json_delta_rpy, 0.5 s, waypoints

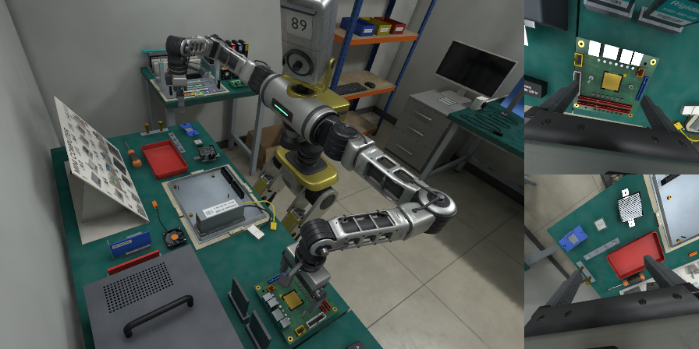R 340 -330 220, 0 0 -100, 26 97 0, 110. L 325 448 90, 0 1 -100, 1 -100 -1, 110. Base. Camera 677 675 777, -47 -60 -64, -84 52 13

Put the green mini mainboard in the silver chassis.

{"right": {"position": {"x": 0.0, "y": 0.0, "z": 0.2}}, "left": {"position": {"x": -1.2, "y": 0.3, "z": -48.3}, "rotation": {"roll": -0.4, "pitch": -0.3, "yaw": -0.5}}}
